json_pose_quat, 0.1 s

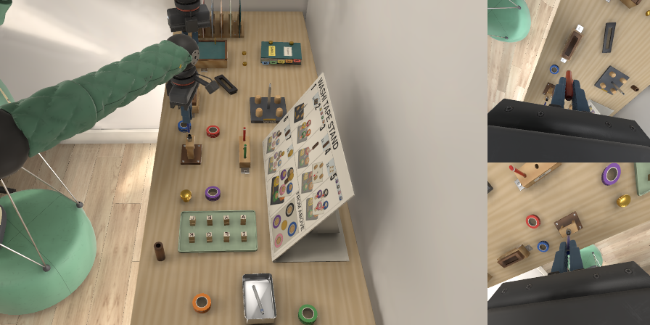R 724 -237 152, 0 0 -100, -38 -92 0, 6. L 760 -40 243, 0 0 -100, 99 12 0, 13. Camera 698 -1174 973, 13 67 -73, 98 -18 2
{"right": {"position": [0.724, -0.237, 0.152], "rotation": [0.000, -0.981, 0.194, 0.001], "gripper": 0.006}, "left": {"position": [0.760, -0.040, 0.243], "rotation": [0.001, -0.663, -0.749, 0.002], "gripper": 0.013}}

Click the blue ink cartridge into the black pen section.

{"right": {"position": [0.724, -0.237, 0.143], "gripper": 0.000}, "left": {"position": [0.759, -0.041, 0.243], "gripper": 0.000}}
